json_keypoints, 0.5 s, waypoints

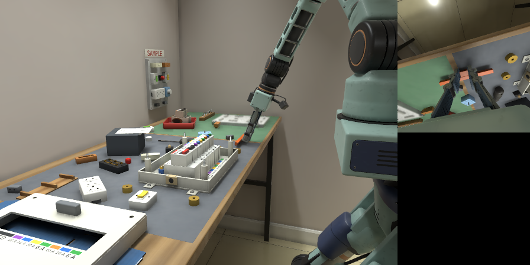R 384 -377 808, 35 0 -94, 1 100 0, 23. Base. Camera 157 722 1093, 35 -91 -23, -93 -36 -2
{"arm": {"points": [342.4, -376.7, 920.9, 384.0, -398.0, 808.4, 384.5, -355.5, 808.5]}, "base": [0.0, 0.0, 0.000]}

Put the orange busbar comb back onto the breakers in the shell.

{"arm": {"points": [347.9, -341.2, 1004.6, 381.6, -351.0, 889.4, 381.8, -331.0, 889.5]}, "base": [0.0, -0.1, 0.000]}
